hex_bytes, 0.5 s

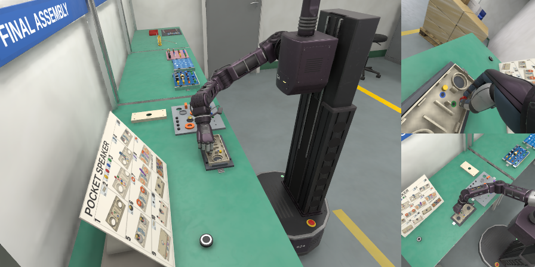R 5 604 761, 0 100 0, 15 0 -99, 2, tips 13 28 105, 13 48 106, 6 37 58, -8 34 52, -17 33 47. Base. Camera 624, -3 56 83, 100 5 0

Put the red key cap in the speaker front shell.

8017F5825800800800FF8800800800800800800800800800800800800800800800800800800
